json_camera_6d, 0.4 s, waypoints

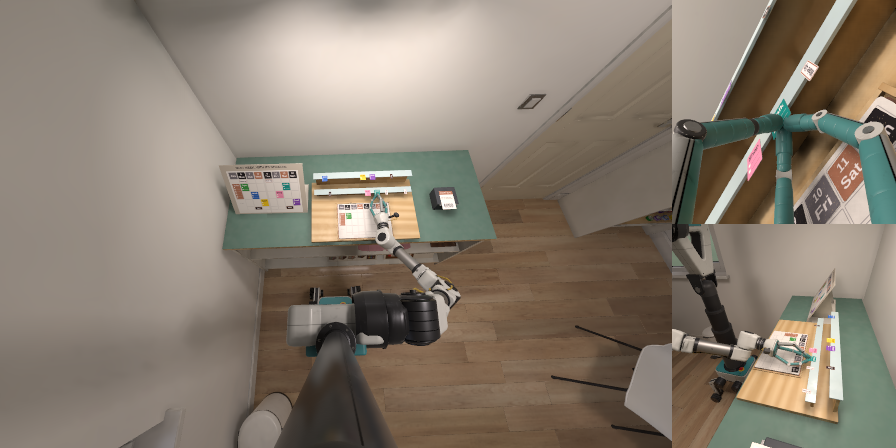R 236 -162 1279, -3 -83 56, 1 56 83, 0, tips 0 -8 199, 5 3 199, -5 3 198. Base. Camera 1194, 0 -38 -93
{"arm": {"position": [0.236, -0.162, 1.279], "rotation": [0.999, -0.033, 0.005, 0.014, 0.560, 0.828], "gripper": 0.000, "thumb": [0.000, -0.008, 0.199], "index": [0.005, 0.003, 0.199], "middle": [-0.005, 0.003, 0.198]}, "base": [0.000, 0.000, 0.000]}

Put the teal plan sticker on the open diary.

{"arm": {"position": [0.238, -0.151, 1.257], "rotation": [0.999, -0.031, 0.009, 0.013, 0.644, 0.765], "gripper": 0.000, "thumb": [0.000, -0.005, 0.198], "index": [0.002, 0.001, 0.198], "middle": [-0.003, 0.001, 0.197]}, "base": [0.000, 0.000, 0.000]}
